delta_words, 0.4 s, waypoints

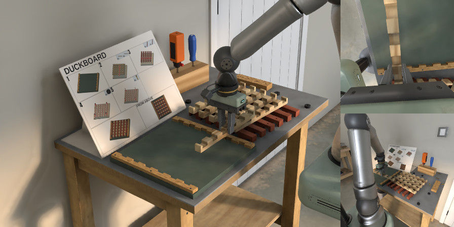R 142 820 1467, 1 100 0, -75 1 66, 21. Base. Camera 897, -2 46 89, 100 4 0

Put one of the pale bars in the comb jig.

R left 42 down 1 near 36 ccw 1 close 21
